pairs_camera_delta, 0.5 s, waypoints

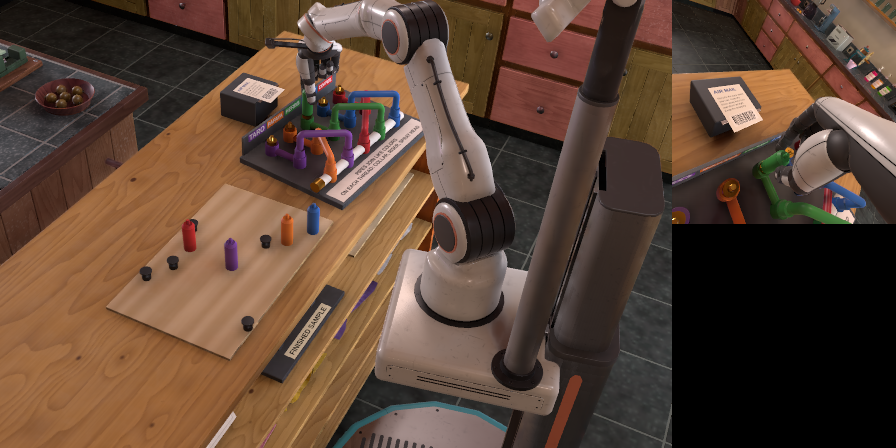R -71 -334 2083, -5 75 66, -3 -66 75, 8, tips 12 46 176, 28 86 178, 9 63 98, -14 59 88, -31 58 79. Base. Camera 1234, 5 -75 -65

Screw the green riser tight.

position x=-1 y=-1 z=-1 grip=+8 thumb thumb_x=+8 thumb_y=-6 thumb_z=+0 index index_x=-6 index_y=+7 index_z=+0 middle middle_x=+0 middle_y=+0 middle_z=+0 ring ring_x=+0 ring_y=+0 ring_z=+0 little little_x=+1 little_y=+0 little_z=-1 | base forward=+0 left=+0 turn_left=+0.0
